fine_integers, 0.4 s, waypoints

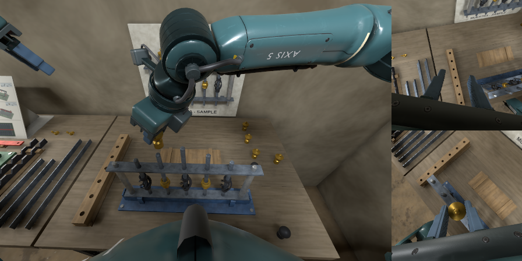R 357 90 326, 24 39 -89, 86 -52 1, 32. L 487 375 424, 39 -18 -90, -45 -89 -1, 44. Base. Head 0 43. Camera 112 0 564, 73 0 -69, 0 -100 0
35670,9012,32621,-24815,-14019,-6082,3173,48659,37545,42370,28971,-6905,6572,4389,0,0,0,-17,7551

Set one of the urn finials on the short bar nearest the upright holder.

32544,12359,30852,-24784,-14014,-6077,42,48657,37538,42403,28966,-6908,6583,4389,-15,-5,-1,-12,7548
